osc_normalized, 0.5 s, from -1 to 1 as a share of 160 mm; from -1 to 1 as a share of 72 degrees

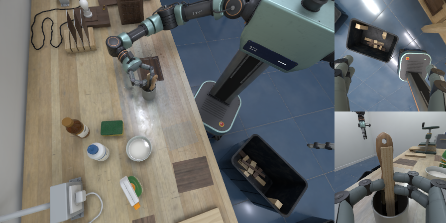R 488 -402 127, 26 96 -10, 97 -26 1, 12, tips 0 -17 130, 12 12 130, -12 12 130. L 411 361 185, 0 0 -100, 0 -100 0, 126, tips 0 75 145, 12 -74 147, -12 -74 147. Camera 811 -185 750, -36 -11 -92, -50 86 9

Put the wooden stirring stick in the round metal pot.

[0.000, 0.000, 0.000, 0.000, 0.000, 0.000, 0.51, 0.000, -0.069, 0.000, 0.000, 0.076, 0.005, 0.000, 0.076, 0.005, 0.000, 0.000, 0.000, 0.000, 0.000, 0.000, -1.00, 0.000, 0.000, 0.000, 0.000, 0.000, 0.000, 0.000, 0.000, 0.000]
